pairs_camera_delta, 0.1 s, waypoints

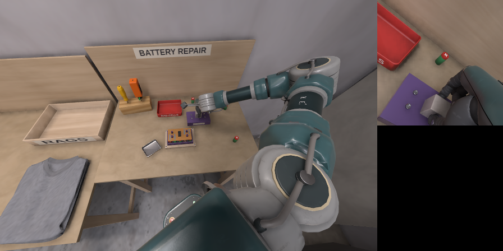R 58 -74 754, 0 56 83, -9 -83 55, 12, tips 15 27 124, 15 64 125, 7 45 63, -10 42 56, -22 42 51. Base. Head -35 56. Camera 656, 0 -55 -83

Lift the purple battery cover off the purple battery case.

position x=+0 y=+3 z=+4 rotation rx=+0.3 ry=+0.4 rz=-0.1 grip=-12 thumb thumb_x=+1 thumb_y=+11 thumb_z=-3 index index_x=+2 index_y=-11 index_z=-3 middle middle_x=+0 middle_y=+0 middle_z=+0 ring ring_x=+0 ring_y=+0 ring_z=+1 little little_x=+0 little_y=+0 little_z=+0 | base forward=+0 left=+0 turn_left=+0.0 | head pan=+0.2 tilt=+0.0
